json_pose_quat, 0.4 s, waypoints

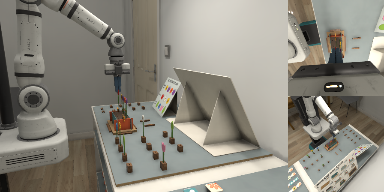R 413 7 181, 0 0 -100, 100 -8 0, 1. Camera 161 -956 359, 36 91 -21, 93 -37 -1
{"arm": {"position": [0.413, 0.007, 0.181], "rotation": [0.001, 0.733, 0.680, 0.000], "gripper": 0.001}}

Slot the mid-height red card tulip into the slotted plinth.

{"arm": {"position": [0.411, 0.007, 0.176], "gripper": 0.000}}
